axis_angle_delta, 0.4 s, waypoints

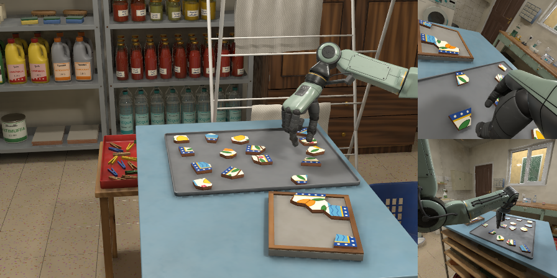R 459 148 75, -8 6 -99, 51 86 1, 21, tips 19 28 149, 20 84 150, 8 52 90, -14 48 80. Base. Camera 53 1732 758, 38 -84 -39, -91 -41 1

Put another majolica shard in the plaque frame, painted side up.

position: 1.6 -12.6 -1.1; rotation: -0.07 -0.03 -1.00 11.6; gripper: 2.1; thumb: 0.0 0.0 0.0; index: -0.1 0.0 0.0; middle: 0.0 0.0 0.0; ring: 0.0 0.0 -0.1
base: 0.0 0.0 0.0
